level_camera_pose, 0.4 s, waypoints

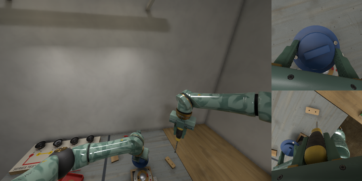R 235 392 379, 2 100 2, 81 0 -58, 29. L 27 574 381, 14 93 33, 93 -1 -36, 71. Base. Camera 687, 0 35 94, 100 0 0
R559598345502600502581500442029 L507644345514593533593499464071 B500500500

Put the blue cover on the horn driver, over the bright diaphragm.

R559598345502600502581500442000 L510646330514592536593500464062
